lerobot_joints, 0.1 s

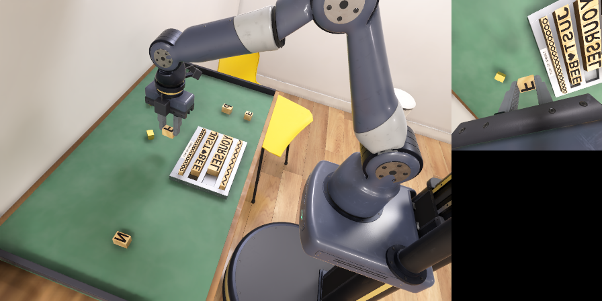R joints -3 45 72 0 63 99, 581 25 90, 0 0 -100, -99 11 0, 31. Torso joints 516. Base. Camera 351 536 627, 9 -68 -73, -94 -29 15
{"j1.pos": -2.6, "j2.pos": 44.6, "j3.pos": 72.1, "j4.pos": 0.1, "j5.pos": 63.5, "j6.pos": 99.0, "grip.pos": 28, "t1.pos": 515.6, "forward.pos": 0.0, "left.pos": 0.0, "turn_left.pos": 0.0}

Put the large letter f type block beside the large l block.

{"j1.pos": -3.6, "j2.pos": 42.3, "j3.pos": 76.0, "j4.pos": 0.0, "j5.pos": 61.8, "j6.pos": 76.6, "grip.pos": 20, "t1.pos": 515.6, "forward.pos": 0.0, "left.pos": 0.1, "turn_left.pos": 0.0}
